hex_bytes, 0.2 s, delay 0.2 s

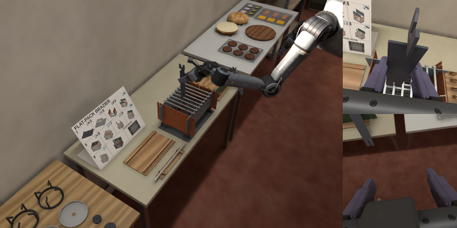R 753 1100 1770, -34 92 20, 49 0 87, 94. L 65 1028 1361, -65 63 43, 55 0 83, 43. Base. Camera 1389, 0 69 72, 100 0 0

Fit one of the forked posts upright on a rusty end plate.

80080080080080080000077269082680883F7FBA4F800800800
